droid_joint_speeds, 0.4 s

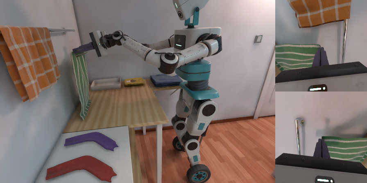R joints 74 18 -47 70 22 -48 -55, 810 -121 1233, 96 19 -21, -21 -1 -98, 2. L joints 77 25 -54 74 25 -48 -49, 805 153 1233, 97 -16 -21, 21 0 98, 2. Torso joints 399. Base. Camera 536 1018 1322, -7 -92 -40, -99 10 -6

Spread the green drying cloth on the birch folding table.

[-0.28, 0.19, 0.01, 0.53, -0.11, -0.23, 0.19, 1.00, -0.25, 0.19, 0.01, 0.51, -0.13, -0.22, 0.22, 1.00, 0.000, 0.000, 0.000, 0.000]
